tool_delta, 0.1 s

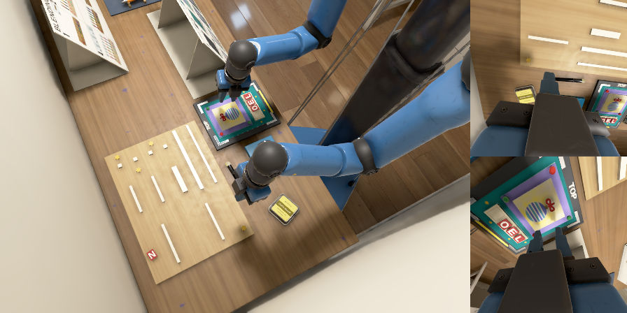R 36 939 601, -14 99 6, -97 -12 -19, 28. L 74 888 259, -19 98 -8, -42 0 91, 0. Base. Camera 1022, 6 92 39, 100 -6 0

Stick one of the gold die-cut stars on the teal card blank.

R522545507498500510500 L500500500500500500501 B500500500
